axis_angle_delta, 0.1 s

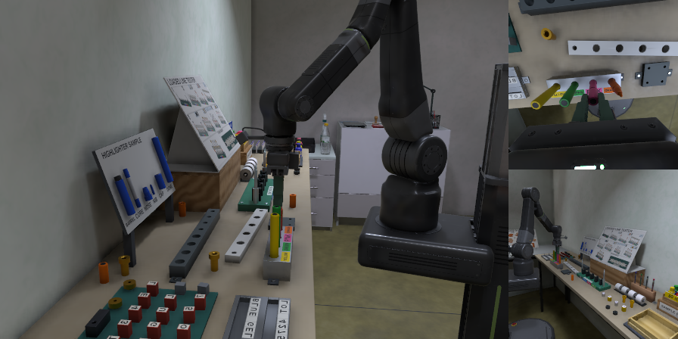R 346 229 139, 0 0 -100, 25 -97 0, 17. Base. Camera 54 1136 437, 35 -91 -23, -93 -36 0

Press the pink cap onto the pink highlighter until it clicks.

position: -0.1 0.0 -1.3; rotation: 0.98 -0.19 0.02 0.1; gripper: 0.0
base: 0.0 0.0 0.0
